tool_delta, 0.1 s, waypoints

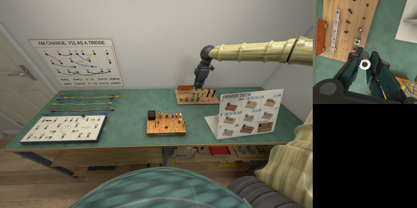R 307 474 667, 1 100 1, 1 1 -100, 19. Base. Camera 680, 0 71 71, 100 0 0

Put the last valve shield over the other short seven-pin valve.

R459535492499498500481 B500500500
